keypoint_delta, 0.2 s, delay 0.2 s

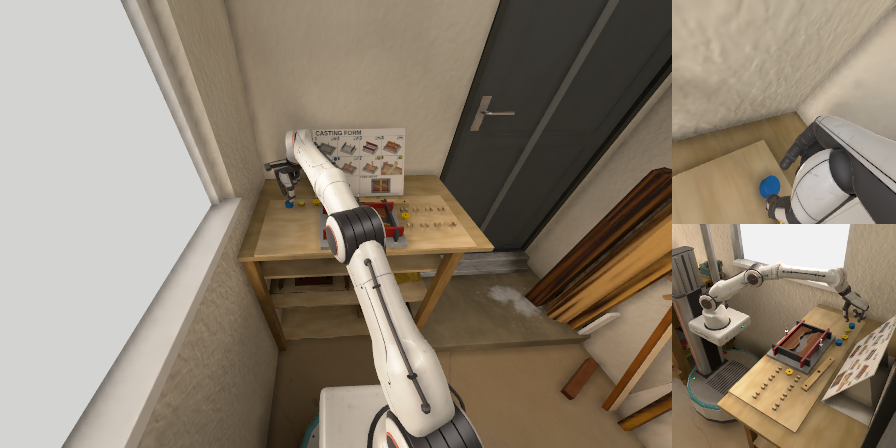R -205 533 804, 0 100 -1, -55 1 84, 26, tips 21 33 176, 22 100 178, 9 62 105, -14 57 94, -30 55 85. Camera 601, 0 65 76, 100 0 0

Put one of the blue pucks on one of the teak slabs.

R500516499503501499498501507t500500500i500500500m500500501r500500500l500500500
